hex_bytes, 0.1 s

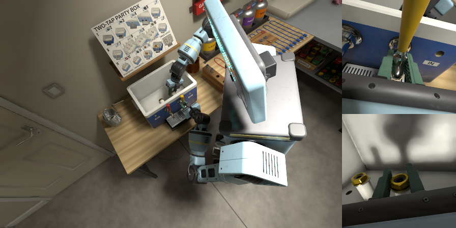R -143 932 665, -33 92 -21, 77 39 51, 30. L -65 916 558, -54 36 76, 82 2 57, 23. Base. Camera 1079, -14 87 46, 99 16 0

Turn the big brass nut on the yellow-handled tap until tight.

7FB8167FE62980C802FFF800800800800800800FFF800800800
